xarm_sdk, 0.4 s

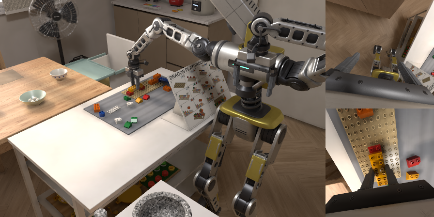R 30 -723 52, 0 0 -100, 2 100 0, 30. L 308 146 445, 0 0 -100, 0 -100 0, 110. Base. Camera 1192 533 924, -64 -57 -52, -66 75 -1
right.set_servo_cartesian([29.6, -722.8, 52.0, 179.9, -0.1, 178.9])
right.set_gripper_position(234)
left.set_servo_cartesian([308.4, 146.1, 445.1, 180.0, 0.0, 0.0])
left.set_gripper_position(850)
base.move(0.0, 0.0, 0.0)

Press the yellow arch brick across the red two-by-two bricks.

right.set_servo_cartesian([29.7, -722.5, 53.3, 179.9, -0.1, 178.9])
right.set_gripper_position(343)
left.set_servo_cartesian([308.5, 146.6, 445.6, 180.0, 0.0, 0.0])
base.move(-0.2, 0.1, 0.0)
